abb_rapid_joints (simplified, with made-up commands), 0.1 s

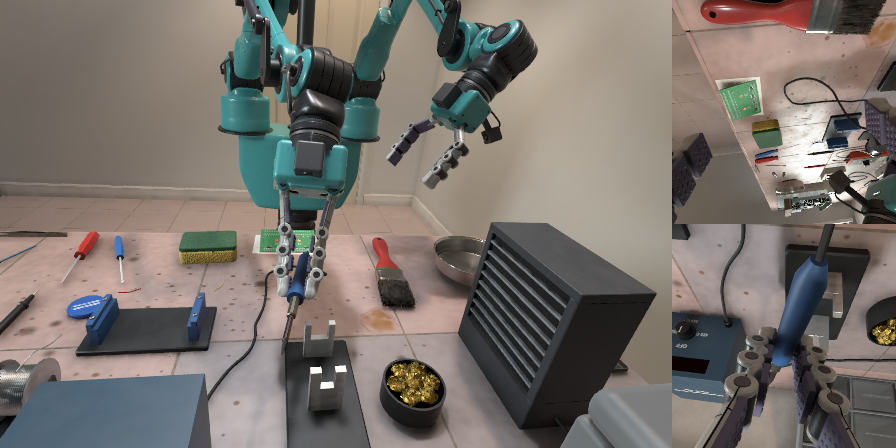R joints -12 62 112 -16 57 28, 882 -58 873, 58 -11 -80, 19 98 0, 15. L joints 10 39 121 36 90 -91, 652 139 937, 10 -58 -81, 99 17 0, 116. Torso joints 92. Camera 1224 -88 1109, -89 17 -42, 15 98 9
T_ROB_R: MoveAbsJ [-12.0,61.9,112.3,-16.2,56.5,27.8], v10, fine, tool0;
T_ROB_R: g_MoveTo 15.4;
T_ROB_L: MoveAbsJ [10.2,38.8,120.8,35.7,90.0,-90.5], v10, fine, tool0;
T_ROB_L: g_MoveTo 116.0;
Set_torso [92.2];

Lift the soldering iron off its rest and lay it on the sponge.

T_ROB_R: MoveAbsJ [-12.7,54.3,119.7,-23.6,61.5,42.1], v400, fine, tool0;
T_ROB_R: g_MoveTo 0.1;
T_ROB_L: MoveAbsJ [10.2,38.8,120.8,35.7,89.9,-90.5], v10, fine, tool0;
